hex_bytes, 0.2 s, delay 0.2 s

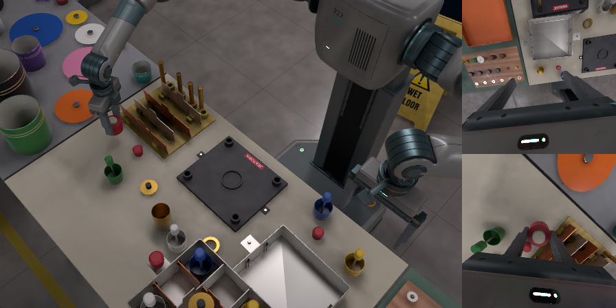R -384 1221 967, -1 100 -1, 26 1 96, 55. L 308 910 455, 0 100 0, -70 0 71, 128. Base. Camera 2111, 0 82 57, 100 -1 0

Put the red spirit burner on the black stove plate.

59F7AB7C2800800800A6F800800800800800800000800800800
